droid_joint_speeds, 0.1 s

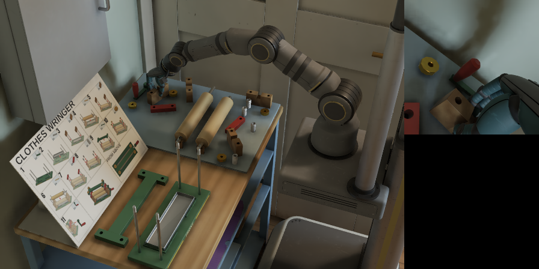R joints 6 55 -2 64 -12 25 20, 684 -79 42, 0 0 -100, 96 -29 0, 19, tips 13 22 105, 17 53 106, 3 53 105. Torso joints 429. Base. Camera -87 1379 1249, 29 -70 -65, -93 -38 -1

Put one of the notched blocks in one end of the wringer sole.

[0.00, -0.07, 0.01, 0.00, 0.01, 0.07, -0.02, 0.97, 0.000, 0.000, 0.000, 0.000, 0.000, 0.000, 0.000, 0.000, 0.000, 0.000, 0.000, 0.000, 0.00]
